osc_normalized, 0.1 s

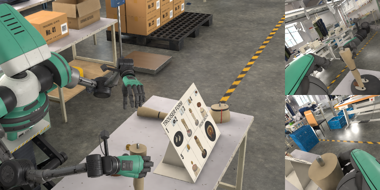R 668 -57 244, -26 82 -51, 95 30 -1, 50, tips 16 16 124, 20 80 125, 4 81 125, -12 77 122, -28 77 109. L 511 160 322, 23 -48 -84, -70 52 -49, 96, tips 15 12 123, 21 -106 124, 4 -106 125, -13 -107 122, -28 -104 102. Base. Camera 1270 -1077 1103, -44 78 -45, 88 47 -3

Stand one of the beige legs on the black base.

[-0.004, -0.002, -0.013, 0.000, 0.000, 0.000, 0.28, 0.000, 0.000, 0.000, 0.000, 0.000, 0.000, 0.000, 0.000, 0.000, 0.000, 0.000, 0.000, 0.000, 0.000, 0.000, 0.000, 0.000, 0.000, 0.000, 0.000, 0.000, -1.00, 0.000, 0.000, 0.000, 0.000, 0.000, 0.000, 0.000, 0.000, 0.000, 0.000, 0.000, 0.000, 0.000, 0.000, 0.000, 0.000, 0.000, 0.000]
